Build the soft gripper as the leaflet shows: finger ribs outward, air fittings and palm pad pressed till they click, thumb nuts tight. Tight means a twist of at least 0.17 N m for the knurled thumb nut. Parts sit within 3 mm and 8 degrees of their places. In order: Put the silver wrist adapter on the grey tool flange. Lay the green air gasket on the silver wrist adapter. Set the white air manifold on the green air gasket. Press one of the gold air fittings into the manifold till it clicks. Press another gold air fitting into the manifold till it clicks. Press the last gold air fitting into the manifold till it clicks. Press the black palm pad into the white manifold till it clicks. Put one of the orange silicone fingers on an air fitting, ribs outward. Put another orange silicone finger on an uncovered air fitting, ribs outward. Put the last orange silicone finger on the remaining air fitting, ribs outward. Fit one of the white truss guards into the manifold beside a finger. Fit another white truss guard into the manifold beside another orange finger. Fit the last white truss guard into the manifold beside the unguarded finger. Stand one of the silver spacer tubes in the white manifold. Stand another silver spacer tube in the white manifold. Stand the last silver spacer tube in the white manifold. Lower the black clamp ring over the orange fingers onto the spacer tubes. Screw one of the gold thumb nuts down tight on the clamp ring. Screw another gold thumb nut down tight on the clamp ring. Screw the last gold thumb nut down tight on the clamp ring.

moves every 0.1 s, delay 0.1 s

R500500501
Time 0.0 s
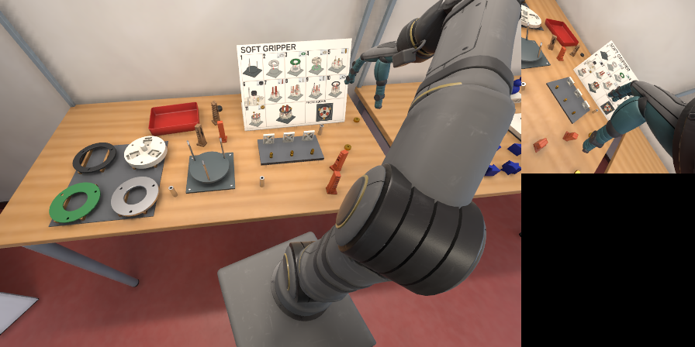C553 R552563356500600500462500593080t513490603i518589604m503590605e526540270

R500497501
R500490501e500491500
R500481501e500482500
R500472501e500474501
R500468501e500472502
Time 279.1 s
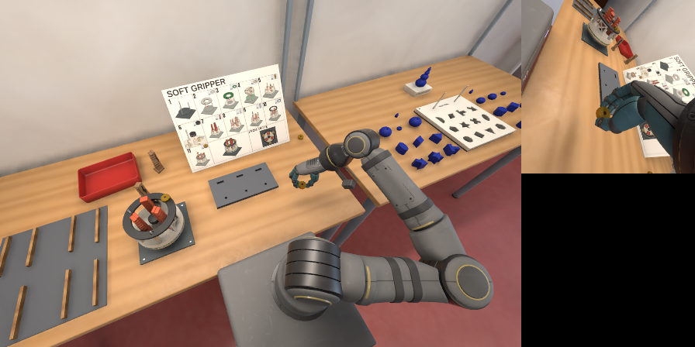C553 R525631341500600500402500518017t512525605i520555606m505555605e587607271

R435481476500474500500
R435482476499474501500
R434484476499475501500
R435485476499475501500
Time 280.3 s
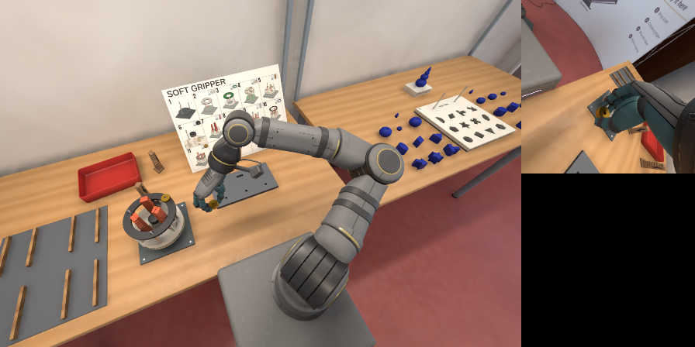C553 R463618317501600500422501438017t513525605i520555605m505555605e560590325

R434497476500475501500e419494530
R434499476500475501500e416498522
R435502477500476501500e416500513
R439506478500477501500t503515496e419503505
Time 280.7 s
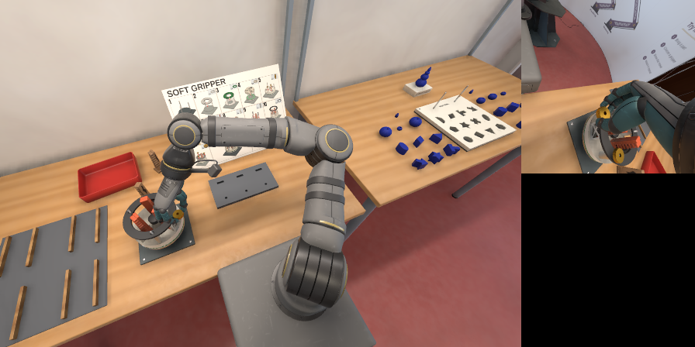C553 R443617309501600500442500418017t512525604i520554605m505555605e535586336

R450513482500481501500
R464519487500486501500
R480517494
hold
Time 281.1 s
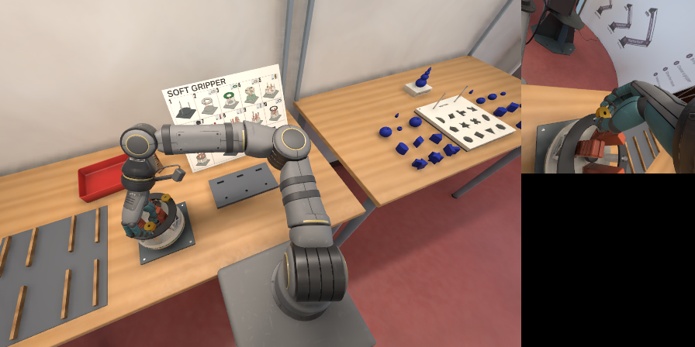C553 R427621303501600499461500408017t513525605i520555605m505555605e512588337

hold
hold
hold
hold
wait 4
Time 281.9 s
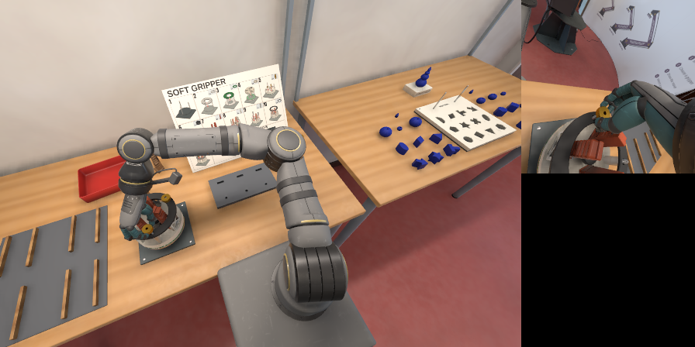C553 R426623303500600500462500408017t513525605i520555605m505555605e510589337

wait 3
R501499500
hold
hold
R502502501499500503500
R502505501498500505500
R502507501
R501507501499499503500
R501507500
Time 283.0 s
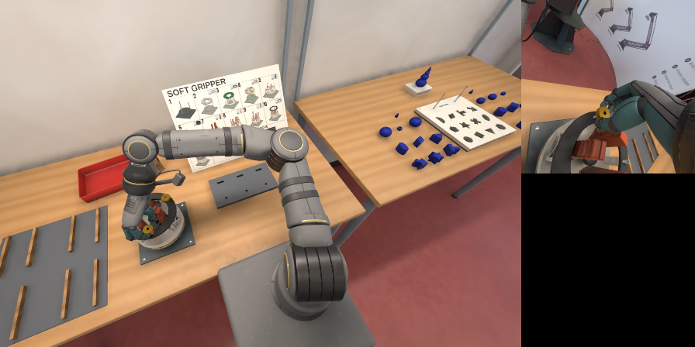C553 R426624303497600498462497408017t513525605i520555605m505555605e512590338

R501507500500502501500
R501505500500513500500
R501502500500526500500
R501500500500535500500e530480497
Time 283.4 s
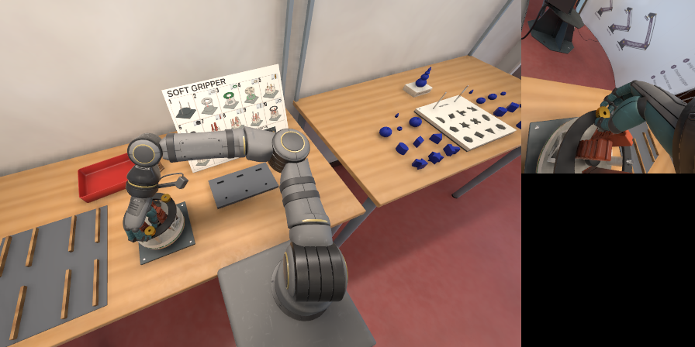C553 R426627303495600498459496409017t513525605i520555605m505555605e513591338

R501500500500540500500
R501500500500541500500
R501500500500539501500
R501500500499528501500e517470487
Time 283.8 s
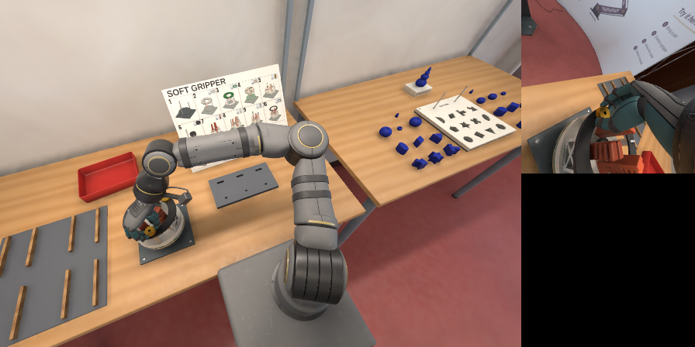C553 R426627303496600501426497433017t513525605i521554605m505555605e522583336

R501500500499516501500
hold
hold
hold
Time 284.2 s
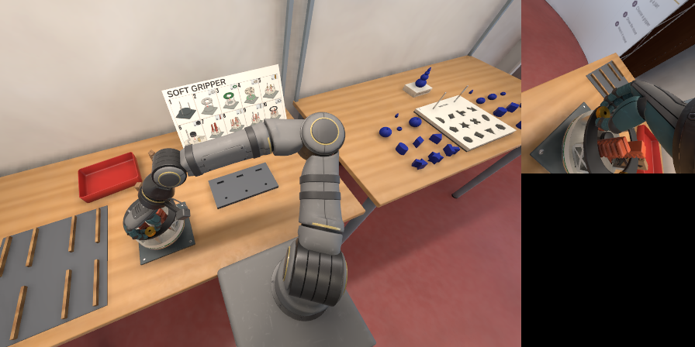C553 R426627303495600501412496453017t512525605i521554605m505555605e527575333

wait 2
R500499500499500497500t501507498i499496499m500496498
R500498500499500495500t501500500i500499500m500499500
R504498501499500495500t500499500i500501500m500501500
R508498504t500499500i500502500m500502500
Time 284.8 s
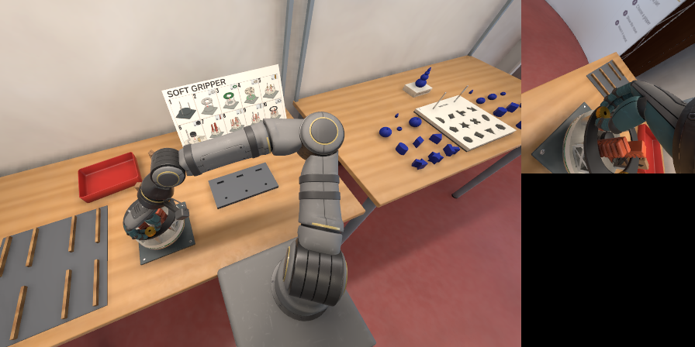C553 R426627303498600501412499453019t512523605i521555605m505556605e525575333

R509499513t500498500i500502500m500502500
R504499519t500497500i500502500m500501500
R487500511i499499499m500498499
R473500498i498494499e471501501
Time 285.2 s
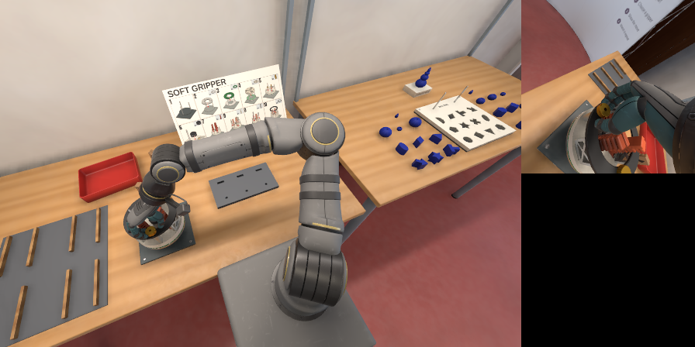C553 R428627305500600500412500453028t512522605i522564606m505562606e527576334

R479500486i498491498m500498499
R496500479t500499500
R508499476t501499500i500499500
R511499474
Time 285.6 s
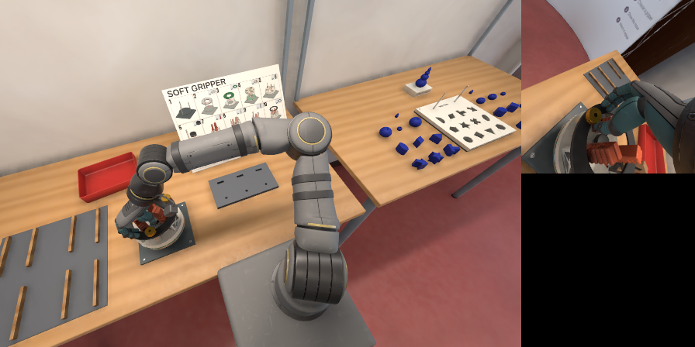C553 R422627303500600501412501453028t509517605i520558604m505559605e521575333

R521499485t509505500
R531500502t510511499
R523500517t505509499
R506500522t500502500
